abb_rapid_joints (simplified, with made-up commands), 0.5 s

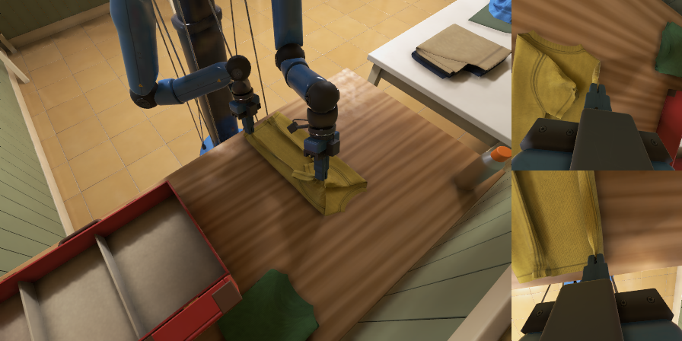R joints -52 -25 135 -15 -105 46, 255 -87 851, 25 -10 -96, 0 -99 11, 3. L joints -31 21 95 0 -88 34, 574 -78 923, 40 -25 -88, 0 -96 27, 2. Torso joints 675. Base. Camera 755 -438 1574, -42 30 -86, 65 76 -5
T_ROB_R: MoveAbsJ [-51.5,-24.8,134.6,-15.3,-105.0,46.0], v10, fine, tool0;
T_ROB_R: g_MoveTo 2.5;
T_ROB_L: MoveAbsJ [-30.5,21.4,94.5,0.5,-87.6,33.9], v10, fine, tool0;
T_ROB_L: g_MoveTo 1.9;
Set_torso [674.6];
Set_base [0.0,0.0,0.0];

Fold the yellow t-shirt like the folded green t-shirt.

T_ROB_R: MoveAbsJ [-56.4,-20.7,130.9,-17.3,-108.6,49.4], v50, fine, tool0;
T_ROB_R: g_MoveTo 0.3;
T_ROB_L: MoveAbsJ [-22.4,15.8,99.7,7.8,-85.7,28.3], v150, fine, tool0;
T_ROB_L: g_MoveTo 0.4;
Set_base [-0.1,-0.1,0.0];
